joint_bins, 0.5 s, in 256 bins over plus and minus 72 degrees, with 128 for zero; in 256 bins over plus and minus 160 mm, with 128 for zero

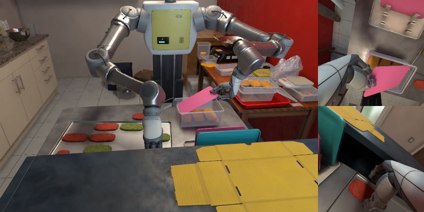R joints 62 33 -72 79 33 -63 73, 789 -113 57, 2 0 -100, 100 -5 2, 65, tips 12 11 134, 26 91 135, 7 92 136, -11 43 71. L joints 47 60 -45 118 105 -91 120, 475 172 152, -56 -72 -41, -13 -41 90, 0, tips 18 -44 134, 26 -58 135, 8 -56 135, -11 -47 60. Torso joints 841. Base. Camera 1420 -132 614, -87 4 -48, 5 100 -1

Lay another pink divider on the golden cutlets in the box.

128 128 128 128 128 128 128 160 128 128 128 128 128 128 128 128 128 128 128 128 127 126 125 127 123 129 129 0 128 128 128 128 128 128 128 128 128 128 128 128 128 128 128 128
